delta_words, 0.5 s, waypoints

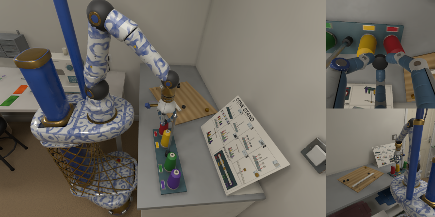R 62 583 575, 1 100 5, 31 -5 95, 24, tips 0 -20 146, 17 9 146, -18 10 146. Base. Camera 1603, 6 66 75, 100 -9 0

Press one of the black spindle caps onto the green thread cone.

R left 46 up 6 near 113 tipnear 2 cw 3 tipleft 1 close 15t500504498i494497498m506497498
